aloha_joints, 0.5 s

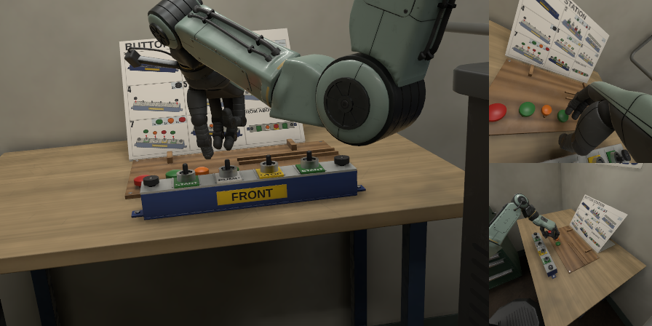R joints -36 13 100 -35 -97 61, 573 213 81, -1 0 -100, 82 -57 -1, 42, tips 19 25 148, 31 86 150, 8 87 150, -13 48 80. Torso joints 746. Base. Camera -371 326 331, 94 -16 -29, -19 -98 -7
[-0.624, 0.226, 1.747, -0.611, -1.697, 1.062, 0.37, 0.019, 0.025, 0.148, 0.031, 0.086, 0.150, 0.008, 0.087, 0.150, -0.013, 0.048, 0.080, 0.746, 0.000, 0.000, 0.000]

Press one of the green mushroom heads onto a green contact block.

[-0.683, 0.404, 1.413, -0.613, -1.583, 1.187, 0.37, 0.019, 0.025, 0.148, 0.031, 0.087, 0.150, 0.008, 0.086, 0.150, -0.013, 0.048, 0.080, 0.746, 0.000, 0.000, 0.000]
